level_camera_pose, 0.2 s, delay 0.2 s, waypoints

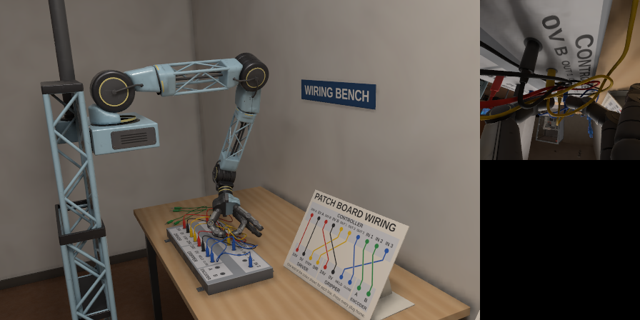R -80 690 1567, 5 69 -73, 99 3 9, 17, tips 0 -21 158, 30 123 158, 0 19 160, -30 124 158. Base. Camera 765, -1 24 97, 100 5 0
R480673642505569427599503509017t500500500i500500500m500500500r500500500 B500500500

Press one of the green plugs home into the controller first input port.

R478650647503578437599503509015i500502499m500499500r500501499
